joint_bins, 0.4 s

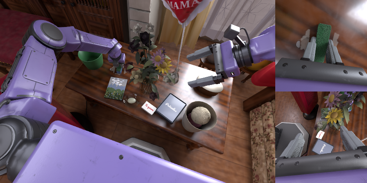R joints 115 56 70 113 126 63 -83, 436 -62 731, -11 74 -67, 97 23 9, 94. L joints 95 32 36 68 96 40 34, 617 321 394, 24 4 -97, 21 -98 1, 29. Torso joints 404. Camera 110 20 1102, 45 16 -88, 33 -95 0

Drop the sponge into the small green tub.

128 128 128 128 128 128 128 255 132 139 124 137 124 124 128 52 128
